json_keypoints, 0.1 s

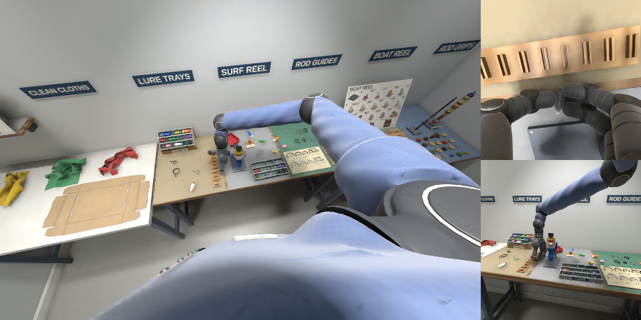R 712 -57 14, 0 5 -100, 96 -26 -1, 7, tips 0 -17 159, 15 12 160, -15 13 160. Head -15 56. Camera 127 -24 937, 53 -14 -83, -26 -97 0
{"arm": {"points": [711.0, -63.3, 133.7, 698.3, -53.7, 14.0, 724.7, -60.8, 13.7], "thumb": [0.0, -17.2, 158.7], "index": [15.2, 12.1, 160.0], "middle": [-15.2, 13.1, 159.9]}, "head": [-0.263, 0.979]}

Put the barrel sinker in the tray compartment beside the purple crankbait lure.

{"arm": {"points": [711.1, -63.8, 148.3, 701.9, -55.2, 28.5, 721.2, -60.5, 28.3], "thumb": [0.0, -11.3, 155.7], "index": [15.2, 7.1, 158.1], "middle": [-15.2, 8.1, 157.9]}, "head": [-0.261, 0.979]}
